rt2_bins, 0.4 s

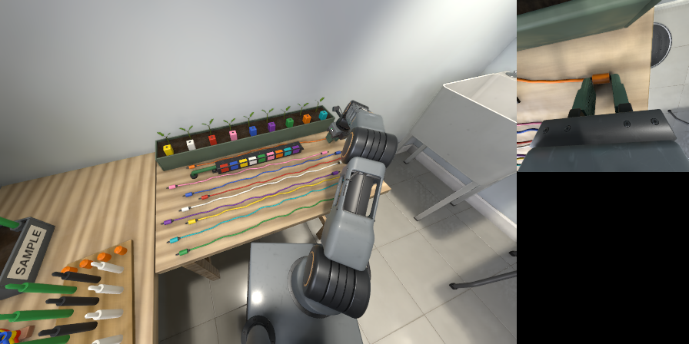R 674 -190 19, 26 9 -96, 34 -94 1, 28. Base. Head 1 53. Camera 13 168 603, 60 1 -80, 2 -100 0

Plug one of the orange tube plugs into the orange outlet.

0 127 128 131 128 128 128 146 128 128 128 128 128
